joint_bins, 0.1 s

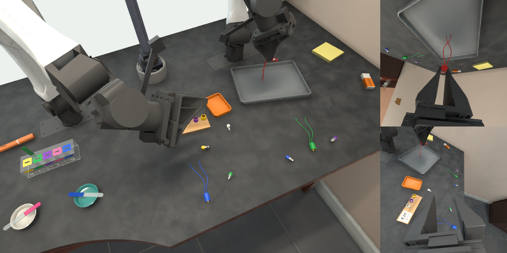R joints 27 1 115 21 45 105, 344 10 199, 12 84 -52, 83 21 52, 41. L joints 20 -37 132 66 121 52, 232 299 119, 44 39 -81, -61 79 5, 13. Camera 646 -129 574, -54 21 -82, 44 90 -6

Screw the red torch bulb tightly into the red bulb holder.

128 128 128 128 128 128 138 112 130 144 103 127 116 30
